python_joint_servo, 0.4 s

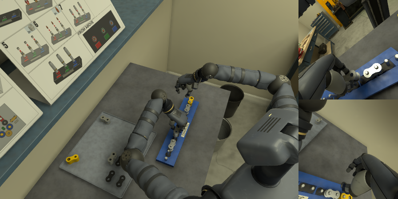R joints 90 44 -83 97 73 -64 31, 611 -150 164, 0 0 -100, 91 42 0, 17, tips 15 24 124, 15 69 125, 7 44 74, -10 40 66, -22 39 60. L joints 70 10 -65 73 103 -97 -82, 476 -32 79, 0 -5 -100, 80 60 -3, 1, tips 15 -33 123, 16 -53 126, 6 -45 63, -10 -43 56, -22 -42 51. Torso joints 679. Base. Camera -40 450 1056, 58 -35 -74, -51 -86 1
right.servo_j([1.573, 0.774, -1.453, 1.695, 1.268, -1.119, 0.544])
right.gripper.move(0.017)
right.move_thumb(0.015, 0.024, 0.124)
right.move_index(0.015, 0.069, 0.125)
right.move_middle(0.007, 0.044, 0.074)
right.move_ring(-0.010, 0.040, 0.066)
right.move_little(-0.022, 0.039, 0.060)
left.servo_j([1.213, 0.183, -1.141, 1.275, 1.795, -1.688, -1.428])
left.gripper.move(0.001)
left.move_thumb(0.015, -0.033, 0.123)
left.move_index(0.016, -0.053, 0.126)
left.move_middle(0.006, -0.045, 0.063)
left.move_ring(-0.010, -0.043, 0.056)
left.move_little(-0.022, -0.042, 0.051)
torso.move(0.679)
base.move(0.000, 0.000, 0.000)

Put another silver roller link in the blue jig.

right.move_middle(0.007, 0.044, 0.073)
right.move_ring(-0.010, 0.041, 0.066)
right.move_little(-0.021, 0.039, 0.060)
left.servo_j([1.211, 0.181, -1.142, 1.271, 1.792, -1.684, -1.431])
left.gripper.move(0.000)
left.move_thumb(0.016, -0.041, 0.121)
left.move_index(0.018, -0.045, 0.123)
left.move_ring(-0.011, -0.043, 0.056)
